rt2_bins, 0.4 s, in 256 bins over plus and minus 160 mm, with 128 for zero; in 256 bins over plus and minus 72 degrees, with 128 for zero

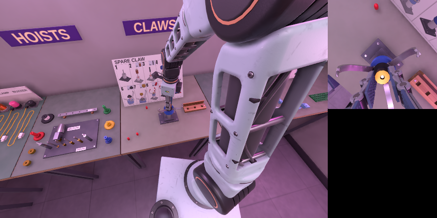R 381 157 993, 0 0 -100, 98 -19 0, 27. Camera -9 143 1520, 56 6 -83, 11 -99 0

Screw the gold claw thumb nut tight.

0 128 128 129 128 128 112 225
